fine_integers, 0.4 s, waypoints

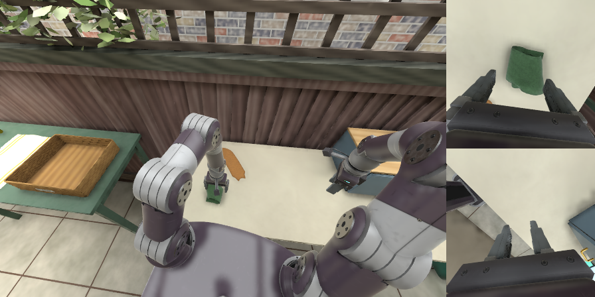R 400 -314 1102, 0 0 -100, 94 -34 0, 38. L 370 154 883, -3 3 -100, -12 99 4, 94. Base. Camera 17 19 1669, 61 17 -77, 27 -96 0
39951,-31379,110207,25737,17961,3,3836,36953,15445,88270,1815,-31106,-535,9358,0,0,0

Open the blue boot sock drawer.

43045,-32524,110340,23809,16617,2293,3836,37124,16441,82747,2137,-31051,-3067,9357,8,-24,0
